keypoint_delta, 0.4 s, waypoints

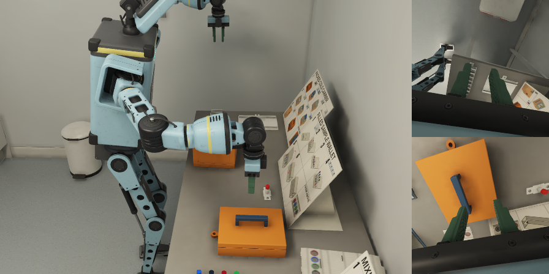R 135 847 1095, 0 100 1, 11 -1 99, 44. L 54 680 2133, 1 100 0, 100 -1 -1, 32. Base. Camera 1036, -1 51 86, 100 2 0

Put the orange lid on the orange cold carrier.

R516514452503500498498501498 L500500501499500499499500499 B500501500
